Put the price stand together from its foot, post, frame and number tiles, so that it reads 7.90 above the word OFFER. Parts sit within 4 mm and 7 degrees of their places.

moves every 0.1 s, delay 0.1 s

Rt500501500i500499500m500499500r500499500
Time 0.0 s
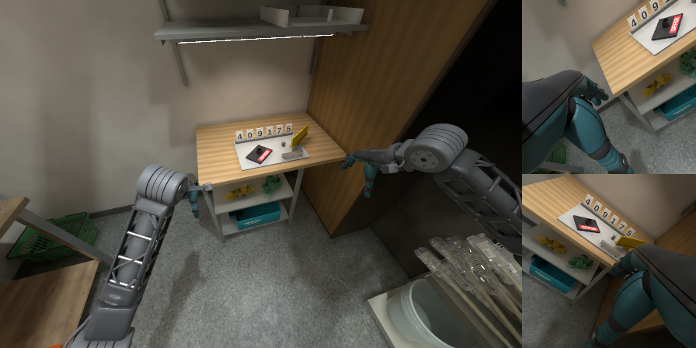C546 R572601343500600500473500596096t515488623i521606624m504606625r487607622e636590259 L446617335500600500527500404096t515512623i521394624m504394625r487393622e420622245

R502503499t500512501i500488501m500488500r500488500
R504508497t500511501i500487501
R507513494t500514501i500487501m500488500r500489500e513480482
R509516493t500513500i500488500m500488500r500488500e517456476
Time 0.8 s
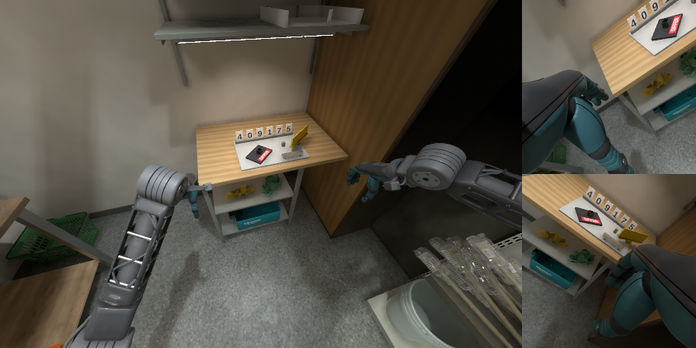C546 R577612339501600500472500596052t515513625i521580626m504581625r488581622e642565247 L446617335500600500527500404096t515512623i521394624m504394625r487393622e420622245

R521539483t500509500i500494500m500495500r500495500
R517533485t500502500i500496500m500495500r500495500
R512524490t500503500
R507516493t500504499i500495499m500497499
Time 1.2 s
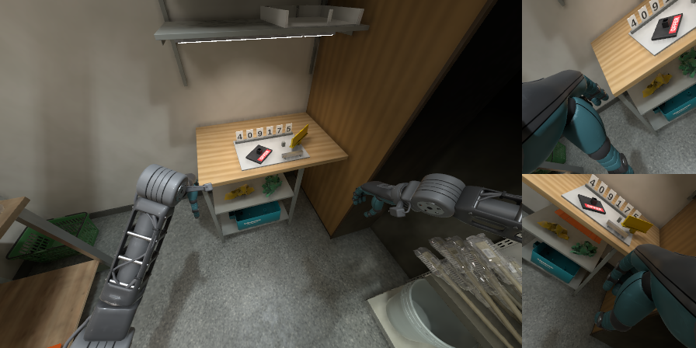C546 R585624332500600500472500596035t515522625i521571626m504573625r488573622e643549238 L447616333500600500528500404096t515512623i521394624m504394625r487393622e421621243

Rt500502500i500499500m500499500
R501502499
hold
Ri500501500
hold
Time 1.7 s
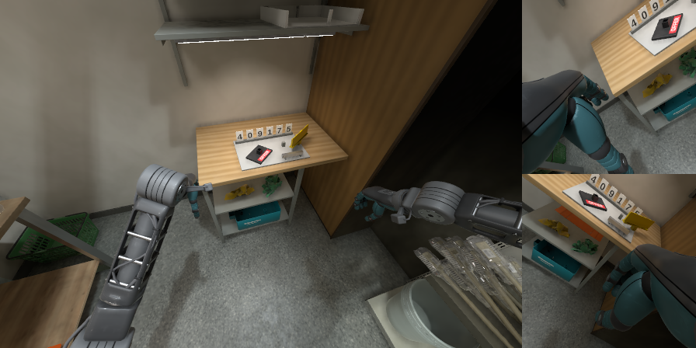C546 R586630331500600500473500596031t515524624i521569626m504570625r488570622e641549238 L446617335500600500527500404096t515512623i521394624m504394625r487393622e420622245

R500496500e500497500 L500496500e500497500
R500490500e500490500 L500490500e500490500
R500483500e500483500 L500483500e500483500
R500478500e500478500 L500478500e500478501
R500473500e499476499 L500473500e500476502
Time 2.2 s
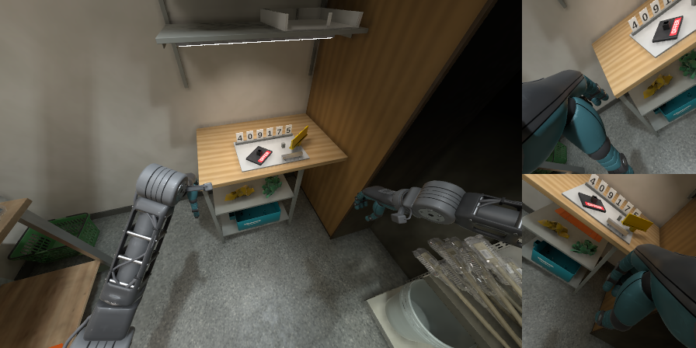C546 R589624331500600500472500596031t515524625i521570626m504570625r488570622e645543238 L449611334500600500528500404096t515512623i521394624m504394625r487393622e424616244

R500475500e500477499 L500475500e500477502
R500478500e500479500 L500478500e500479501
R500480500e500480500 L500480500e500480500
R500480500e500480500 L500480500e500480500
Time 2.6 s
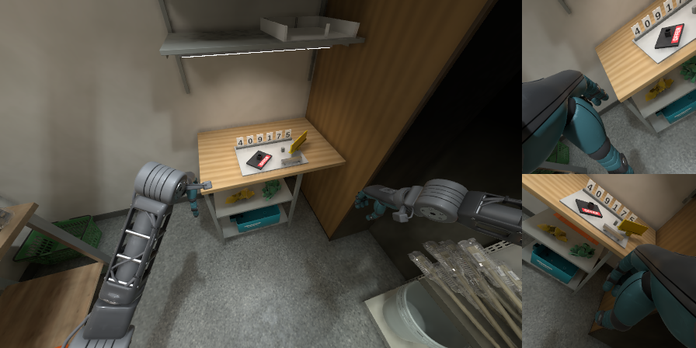C545 R588624336500600500472500596031t515524625i521570626m504570625r488570622e643545243 L447612339500600500528500404096t515512623i521394624m504394625r487393622e422618249

R500480500e500480500 L500480500e500480500
R500480500e500480500 L500480500e500480500
R500481500e500480500 L500481500e500480500
R500481500e500480500 L500481500e500480500
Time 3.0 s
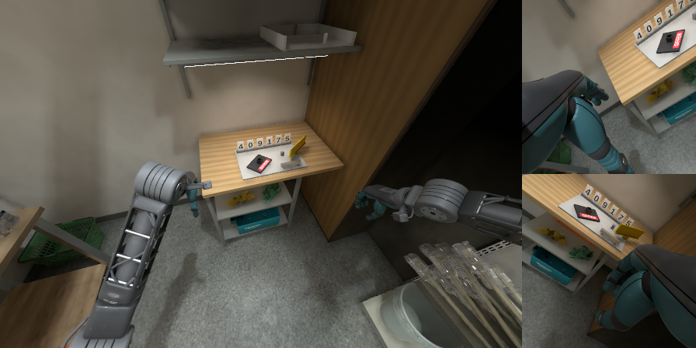C547 R588627328500600500472500596031t515524625i521570626m504570625r488570622e643547235 L447614331500600500528500404096t515512623i521394624m504394625r487393622e422621242

R500481500e500480500 L500481500e500480500
R500480500e500481500 L500480500e500480500
R500483500e501482501 L500483500e500482499
R500490500e501486502 L500490500e500486497
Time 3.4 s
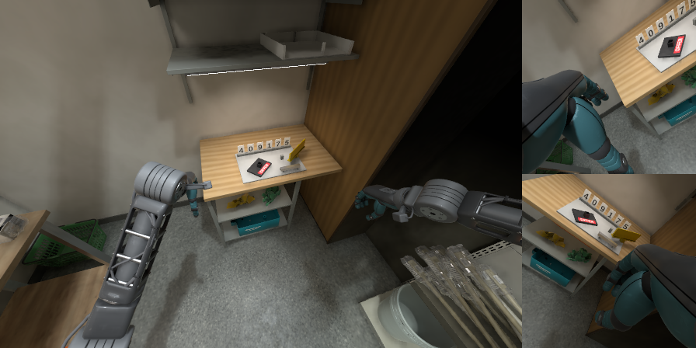C545 R588626330500600500474500596031t515524625i521570626m504570625r488570622e642546236 L448613334500600500526500404096t515512623i521394624m504394625r487393622e421619245

L500497500
R500500500
hold
hold
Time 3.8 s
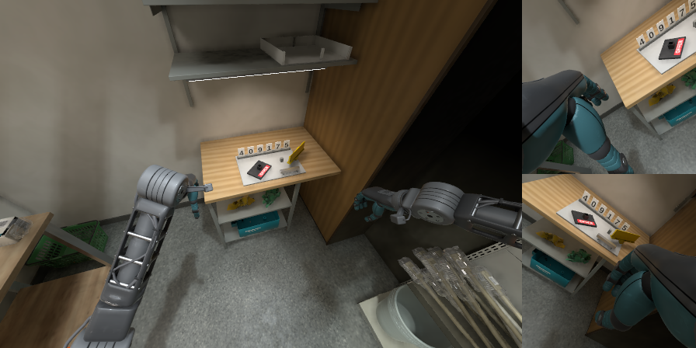C546 R591628327500600500473500596031t515524625i521570626m504570625r488570622e647547234 L451615331500600500527500404096t515512623i521394624m504394625r487393622e425620241

hold
B501500500
B506500502
B514500505
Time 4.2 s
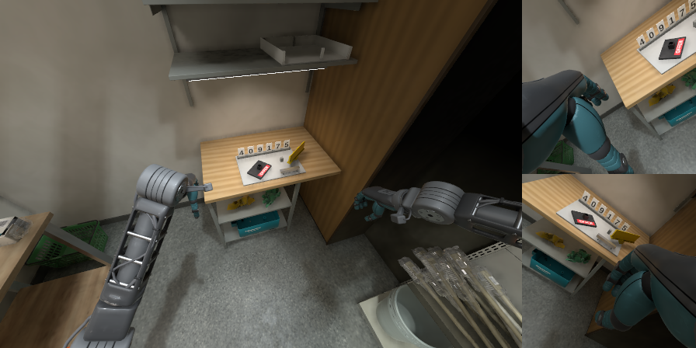C546 R591627327500600500473500596031t515524625i521570626m504570625r488570622e646547234 L451615331500600500527500404096t515512623i521394624m504394625r487393622e425620241

B522500509
B530500512
B538499514
B545498517
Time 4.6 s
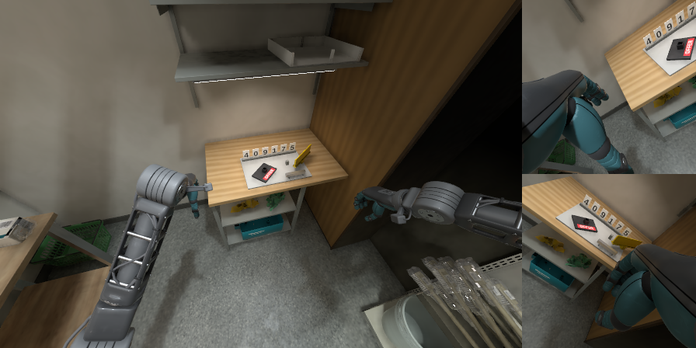C546 R592629330500600500472500596031t515524625i521570626m504570625r488570622e649548235 L452616333500600500528500404096t515512623i521394624m504394625r487393622e427621241

B551498519
B557498522
B562496523
R500499501 B566494525
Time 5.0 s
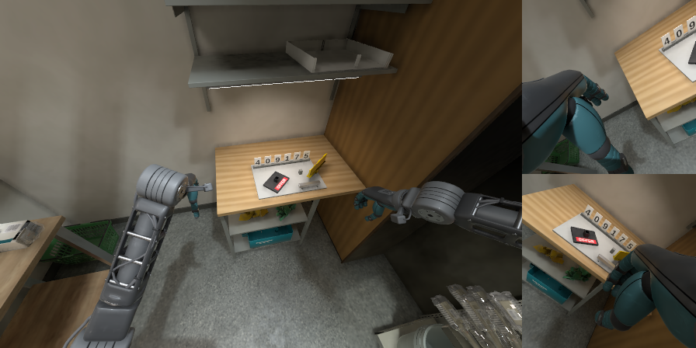C547 R586631333500600500471500596031t515524625i521570626m504570625r488570622e644550237 L446619334500600500529500404096t515512623i521394624m504394625r487393622e423623241

B569493526
B571492527
B572490527
B572489527
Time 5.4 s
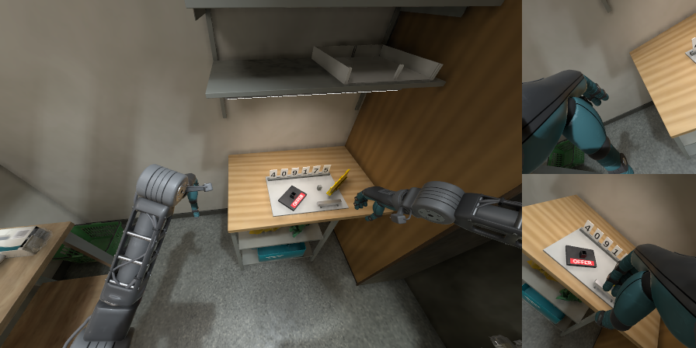C546 R586630334500600500472500596031t515524625i521570626m504570625r488570622e643550236 L445618337500600500528500404096t515512623i521394624m504394625r487393622e421623243

B570488527
B568486527
B566485526
B562485524
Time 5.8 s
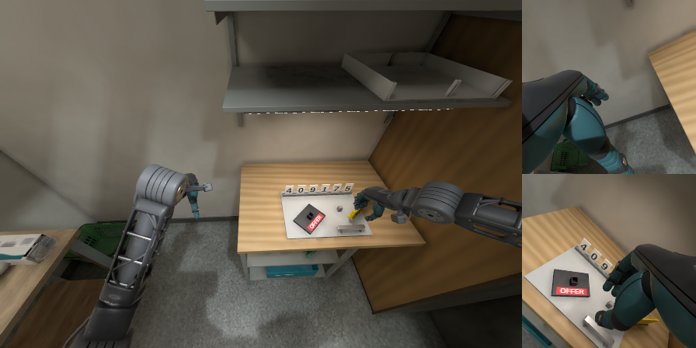C546 R585631334500600500471500596031t515524625i521570626m504570625r488570622e642550237 L445619335500600500529500404096t515512623i521394624m504394625r487393622e421623242

B557485522
B551486520
B546487518
B539487516
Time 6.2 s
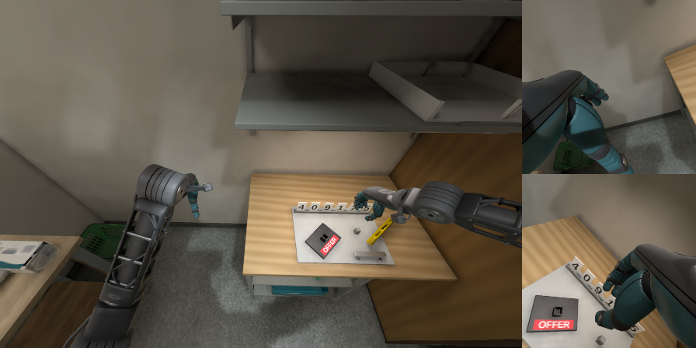C545 R589631334500600500472500596031t515524625i521570626m504570625r488570622e645551238 L449619336500600500528500404096t515512623i521394624m504394625r487393622e424624244

B532489513
B524492510
B516494506
B509497503
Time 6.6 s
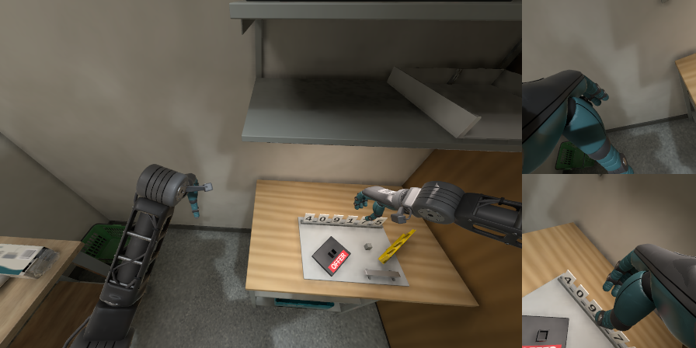C546 R588628330500600500473500596031t515524625i521570626m504570625r488570622e643548237 L448616334500600500527500404096t515512623i521394624m504394625r487393622e421621244

hold
hold
hold
hold
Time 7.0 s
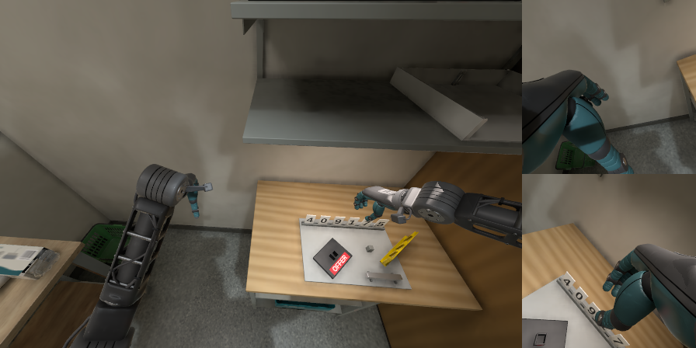C547 R587629328500600500473500596031t515524625i521570626m504570625r488570622e643549236 L447617331500600500527500404096t515512623i521394624m504394625r487393622e421622242

hold
hold
hold
R502505498500501500500
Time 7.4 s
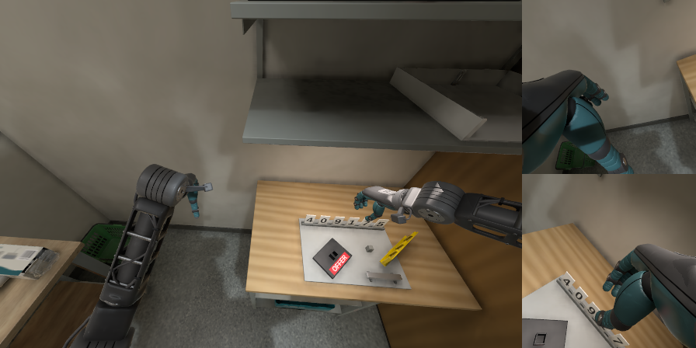C547 R587629328500600500473500596031t515524625i521570626m504570625r488570622e642549236 L447617332500600500527500404096t515512623i521394624m504394625r487393622e421622242

R505511495
R510521490500503500500
R514529487500505500500
R517537484500506500500
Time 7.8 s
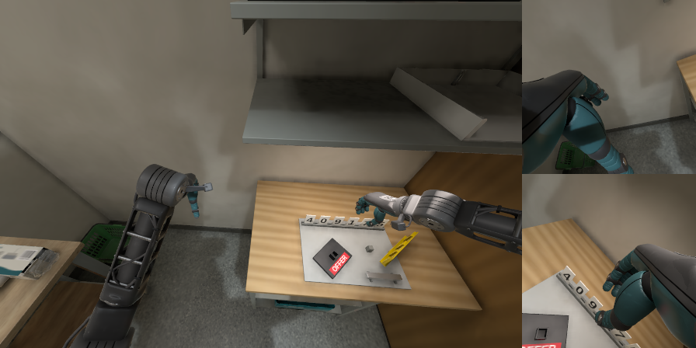C546 R590636326500600500476500597031t515524625i521570626m504570625r488570622e642548235 L447617332500600500527500404096t515512623i521394624m504394625r487393622e421622241

R520542482500506500500
R521545480500506500500
R521545480500507500500
R521544480500507500500
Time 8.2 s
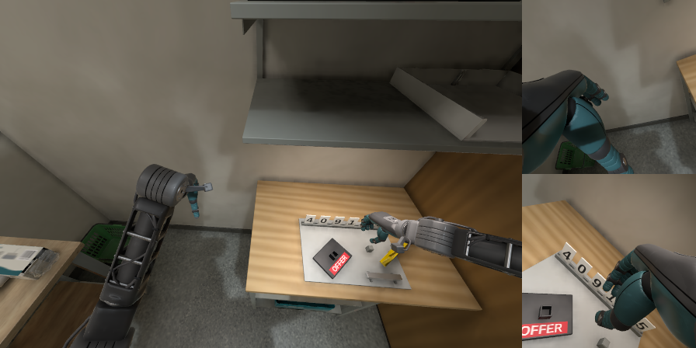C547 R599653318500600500485500599031t515524625i521570626m504570625r488570622e644551234 L447617332500600500527500404096t515512623i521394624m504394625r487393622e421622241

R521544480500506500500
R522544480500506499500
R522545481500507499500
R521545481500507500500
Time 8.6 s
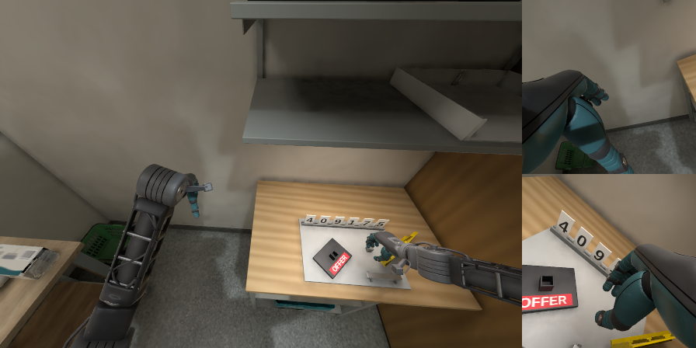C547 R607670311500600500493500600031t515524625i521570626m504570625r488570622e646559233 L447617332500600500527500404096t515512623i521394624m504394625r487393622e421622241

R521543481500507500500
R519539482500506500500
R516533485500505499500
R512524489500504499500
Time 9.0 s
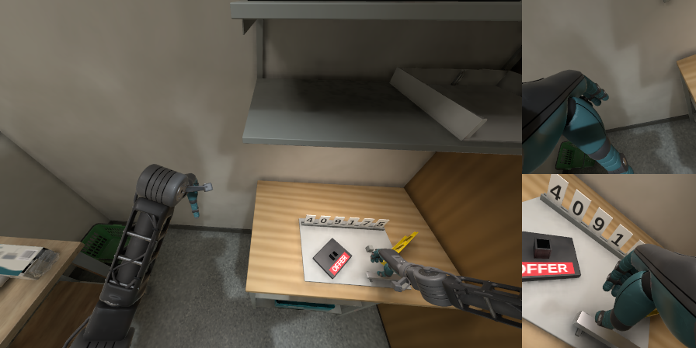C547 R616690302500600500504500600031t515524625i521570626m504570625r488570622e646568234 L447617332500600500527500404096t515512623i521394624m504394625r487393622e421622241

R508515493
R504507497500501500500
hold
R500500500
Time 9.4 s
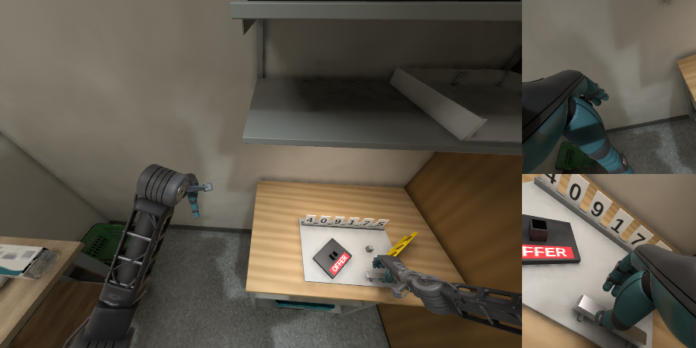C547 R619696300500600501507499600031t515524625i521570626m504570625r488570622e646571236 L447617332500600500527500404096t515512623i521394624m504394625r487393622e421622242

hold
R500501500
R499505500
R499511500499500500500
R498519500
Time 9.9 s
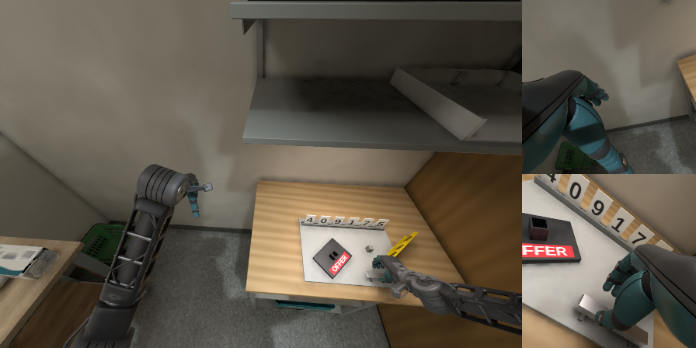C547 R619697300500600500507500600031t515524625i521570626m504570625r488570622e646572237 L447617332500600500527500404096t515512623i521394624m504394625r487393622e421622241

R499523500t500506500i500494500m500495500r500495500
R499521500
R499514500i500494500m500495500r500494500
R500507500t500505500i500494500m500495500r500494500
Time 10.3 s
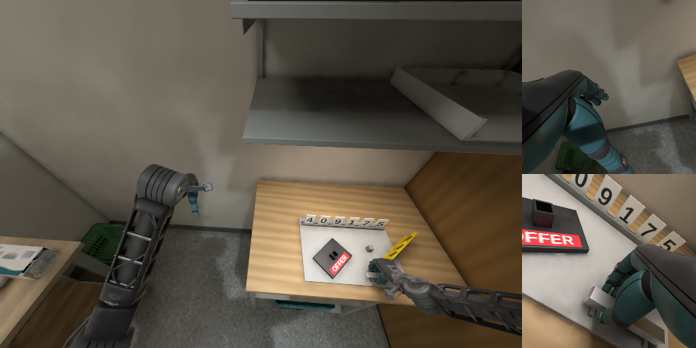C547 R618706300500600500507500600022t515529625i521565626m504566625r488566622e645578241 L447617332500600500528500404096t515512623i521394624m504394625r487393622e421622242

Rt500504500m500495500r500495500
R500502498t500504499i500498499m500499499r500495500
Rt501512496i500495498m500499499
Rt502519493i499490496m500497498r500497499
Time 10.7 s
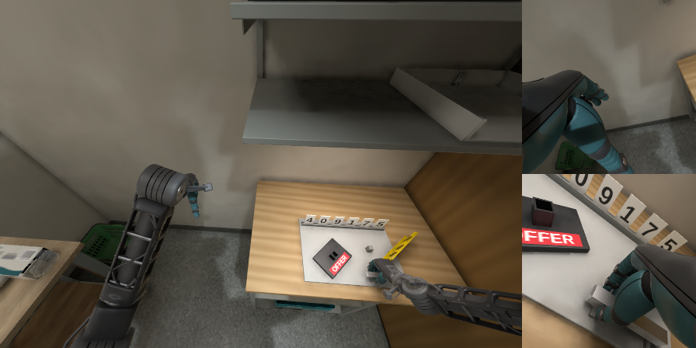C546 R618706300500600500507500600017t515530625i521562626m504562625r487561622e644579242 L447617332500600500527500404096t515512623i521394624m504394625r487393622e421622241

Rt502520493i499488496m500495498r500496498
R500501498r501495498
R501497498t501519493i500486495m500495498r501496499
R501492499
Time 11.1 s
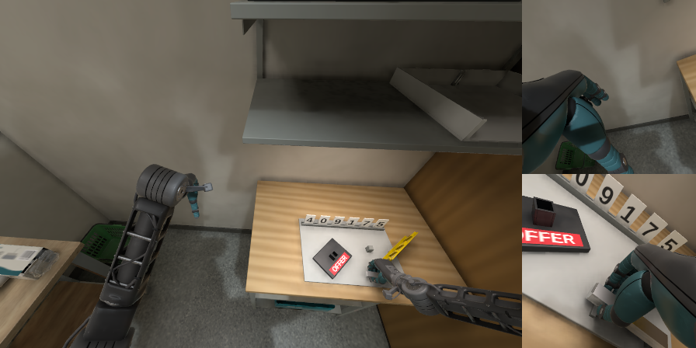C546 R618706300500600500507500600015t516532624i521562625m504561625r488559622e644579242 L447617332500600500527500404096t515512623i521394624m504394625r487393622e421622241

R499482501499500502500t500520493r500497499
R497475503497502505500
R494472506494505510500
R490474508491506515500
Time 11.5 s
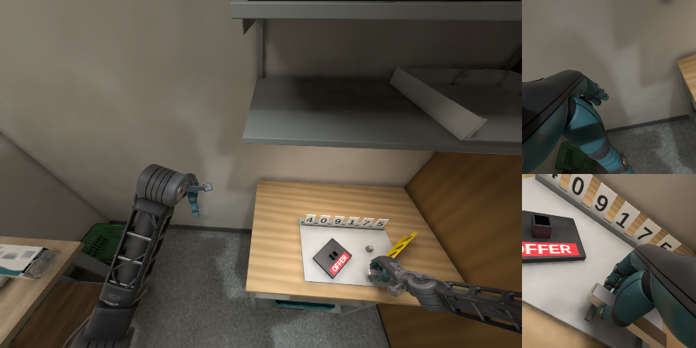C547 R618700300497600498508502600015t516532624i522562625m504561625r487560622e646574239 L447617332500600500527500404096t515512623i521394624m504394625r487393622e421622242

R490481508492506515500
R492488506495506513500
R493493504496505511500
R494494504495505511500
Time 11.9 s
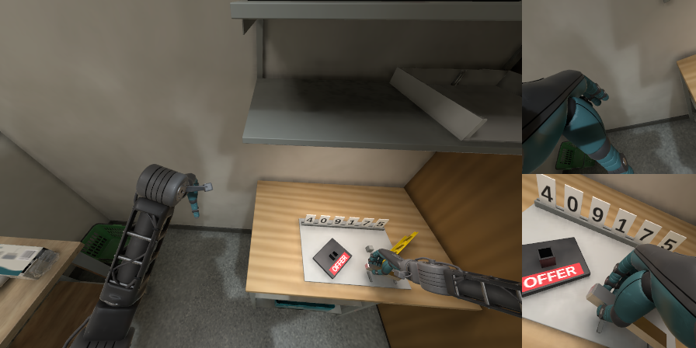C546 R613691303474596488515516598015t516532624i522562625m504561625r487560622e646569237 L447617332500600500527500404096t515512623i521394624m504394625r487393622e421622241

R495494505495505511500
R494493505496506511500
R494492505498506512500
R493491505499507513500
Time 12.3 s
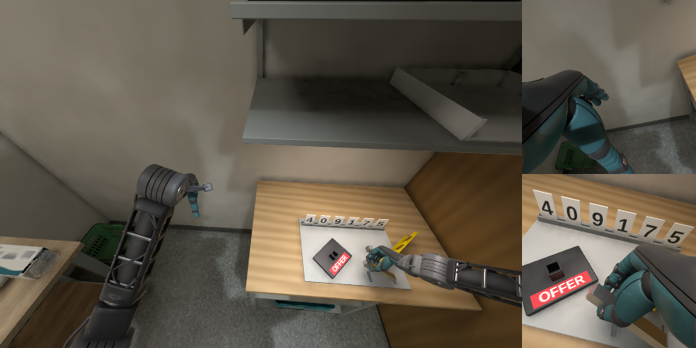C547 R610689304460590485518524595015t516532624i522562625m504561625r487560622e645566241 L447617332500600500528500404096t515512623i521394624m504394625r487393622e421622241

R492492505499507514500
R492492505499507514500
R489489505501510518500
R485484507505515524500
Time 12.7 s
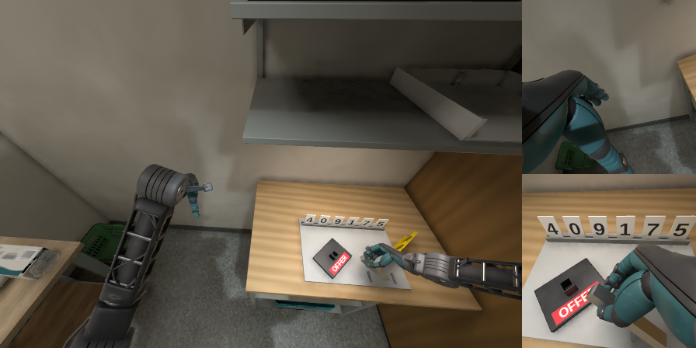C546 R605684307439579489523530593015t516532624i522562625m504561625r487560622e642562247 L447617332500600500528500404096t515512623i521394624m504394625r487393622e421622241

R482482507510518526500
R481483507515520524500t499520493r501495498
R481485507520522520500
R482488506523523517500
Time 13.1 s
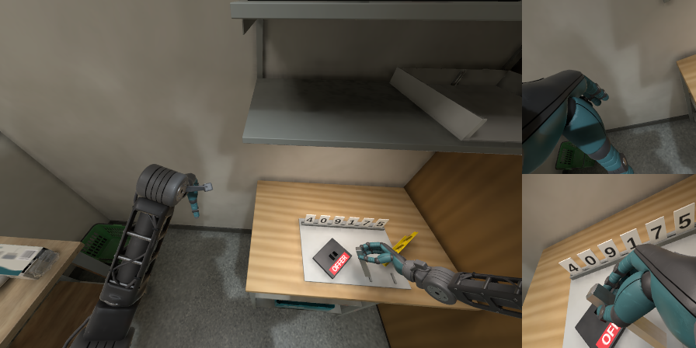C547 R597676311418555515534527590015t516532624i522562625m504561625r487560622e644566244 L447617332500600500527500404096t515512623i521394624m504394625r487393622e421622241

R481492506524523513500
R479495507525524511500
R479497507524523509500
R481499506522520507500
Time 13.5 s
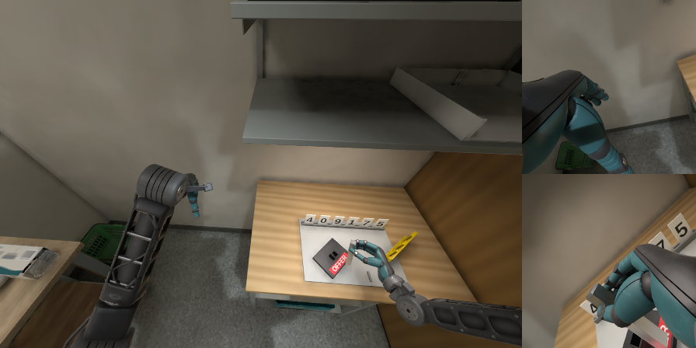C547 R588671316423521561563504578015t515532624i522561625m504561625r488560622e644583242 L447617332500600500527500404096t515512623i521394624m504394625r487393622e421622241

R485500505517515505500
R489501503511510503500
R494500502506505501500
hold
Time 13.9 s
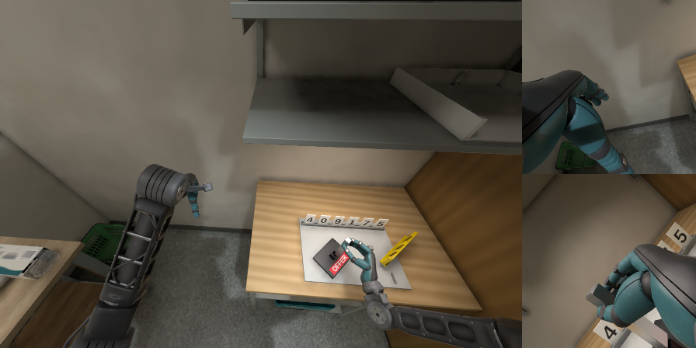C547 R583670318436502577577493564015t515532624i522561625m504561624r488559622e640602240 L447617332500600500528500404096t515512623i521394624m504394625r487393622e421622242

hold
R500500501500500501500
R499501500
R497503500500500501500
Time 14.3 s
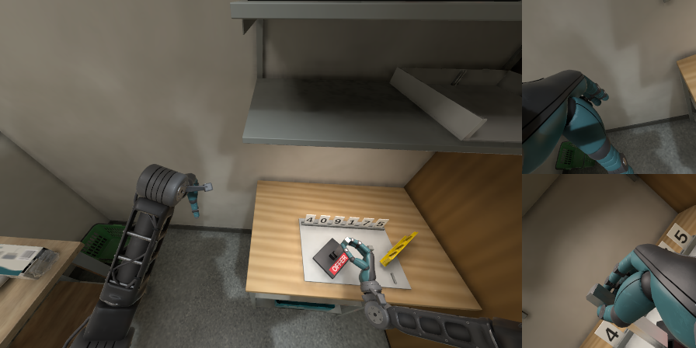C547 R583670318437501578577492563015t515532624i522561625m504561624r488559622e639604240 L447617332500600500527500404096t515512623i521394624m504394625r487393622e421622242

R497505500500500501500
R498506500
R499506500
R500505500
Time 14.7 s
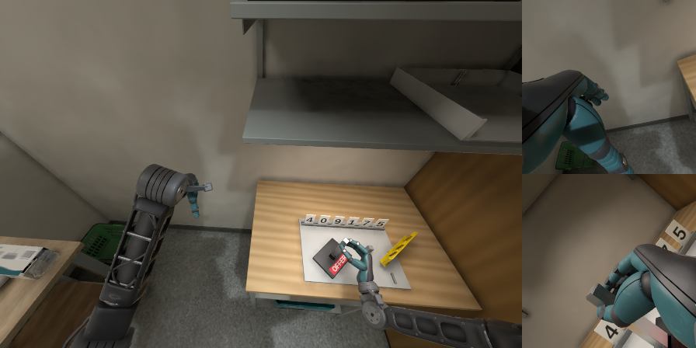C547 R582672318437500578577493563015t515532624i522561625m504561624r488559622e638606239 L447617332500600500527500404096t515512623i521394624m504394625r487393622e421622241

R500505500
R500506500
R500505500
R500503500
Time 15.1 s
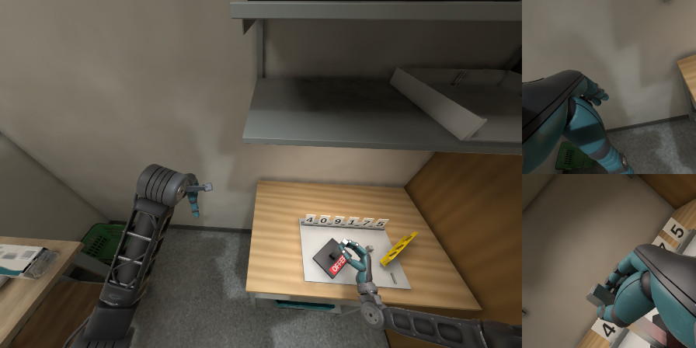C547 R582675318437500578577493563015t515532624i522561625m504561624r488559622e637608239 L447617332500600500527500404096t515512623i521394624m504394625r487393622e421622242

hold
hold
R500502500
R500505500
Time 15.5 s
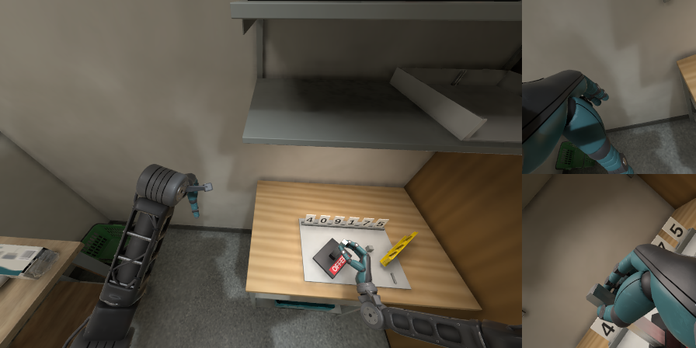C547 R582675318437500578577493563015t515532624i522561625m504561624r488559622e637609239 L447617332500600500527500404096t515512623i521394624m504394625r487393622e421622242

R500508500
R499510500
R500510500
R500507500t499515495i499490497m501497499r500497499
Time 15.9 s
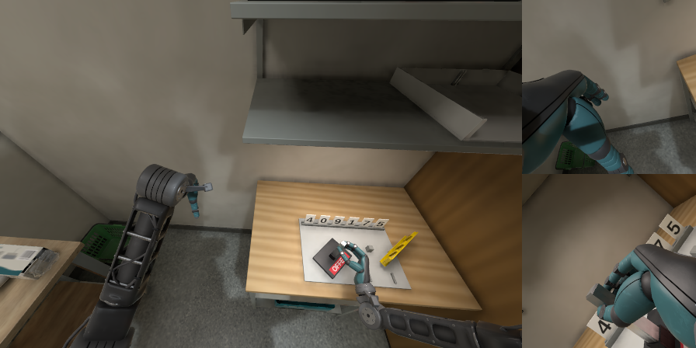C547 R582679318437500578577493563015t515532624i522561625m504561624r488559622e636612239 L447617332500600500527500404096t515512623i521394624m504394625r487393622e421622242

Rt500505499i499497499m500499500r500499500
R500501500t500499500i500501500m500501500r500501500
Rt500497500i501503500m499503500r500503500
Rt500496500i501505500m500505500r500505500
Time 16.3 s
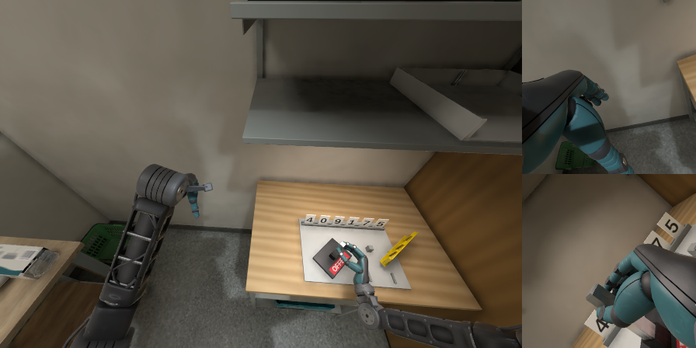C547 R582680318437500578577493563017t515530624i521562625m504562625r488560622e635613238 L447617332500600500527500404096t515512623i521394624m504394625r487393622e421622242

Rt500494500i500507500m500507500r500510500
hold
Rt500497500i499503500
Rr500501500
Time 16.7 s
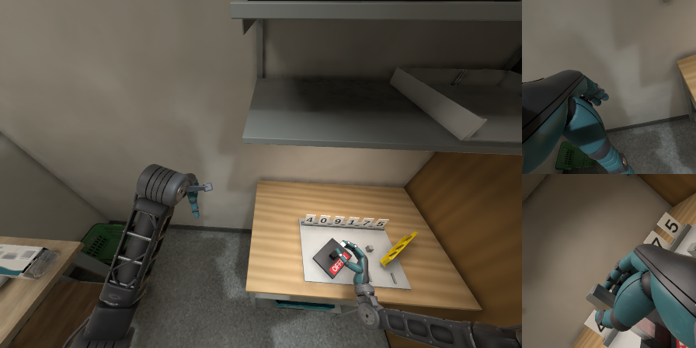C547 R582680318437500578577493563029t515524624i522569625m504569625r488569622e635613238 L447617332500600500527500404096t515512623i521394624m504394625r487393622e421622241

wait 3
R503500496
R507500491
R514499487498497500500
R520498486495494499500r500498500
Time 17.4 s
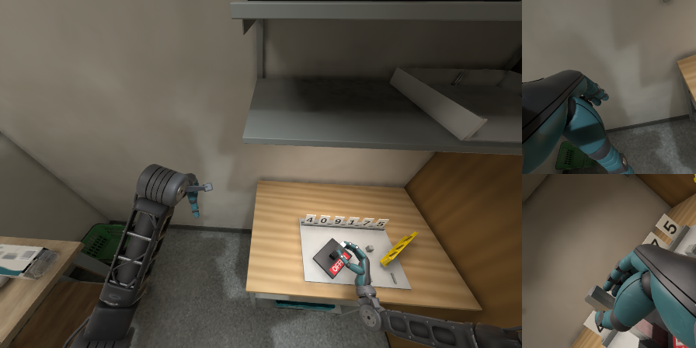C546 R583680316437500578577493563031t515523624i521570625m504569625r488570622e636612238 L447617332500600500527500404096t515512623i521394624m504394625r487393622e421622241

R528496489490488497500t500506499i500497500m500499500
R531495494486481495500t500503500m500498500
R533494503482474493500t500507499i500496499m500499500
R532494509480471492500t500499500i500499500m500499500
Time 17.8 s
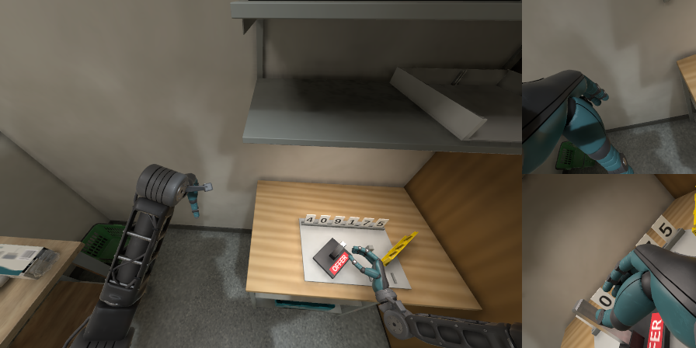C547 R592680312428509568568498573028t515526624i521569625m504569625r488569622e642597239 L447617331500600500527500404096t515512623i521394624m504394625r487393622e421622242

R529494511482472490500t500505499i500497499m500499500
R524496510485474490500t500497501i500502501m500501501
R521497509487476490500t500504499i500499500m500499500
R520497508489477489500t500497501i500502501
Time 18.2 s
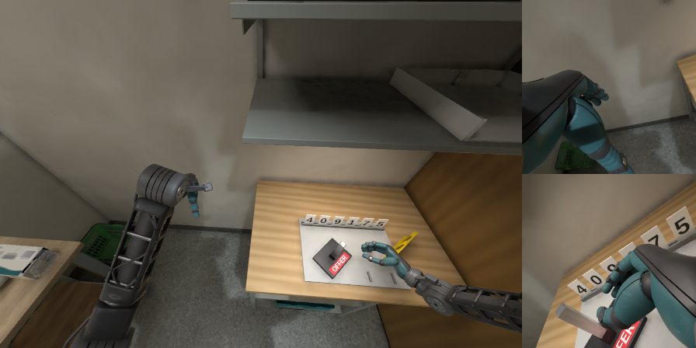C546 R605678314410535525532515594022t515529624i521566625m504568625r488568622e644580242 L447617332500600500527500404096t515512623i521394624m504394625r487393622e421622241

R519497508491477489500m500499500
R517498508492476489500
R516499507494474488500
R516498507496473488500
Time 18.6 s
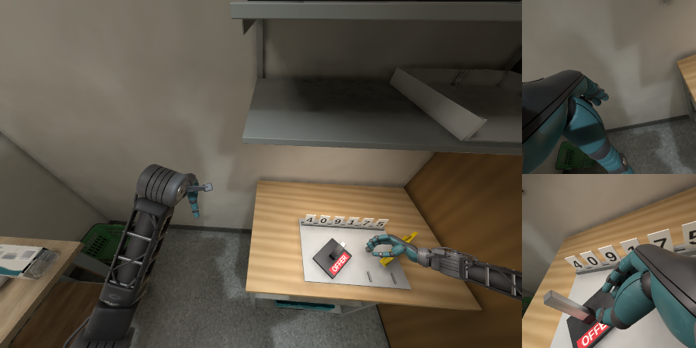C547 R613677316414550489502526597025t515527624i521567626m504567625r488568622e644580243 L447617332500600500527500404096t515512623i521394624m504394625r487393622e421622241

R517498507498471487500
R518498508500467485500
R517498508502464485500
R516497507505462487500
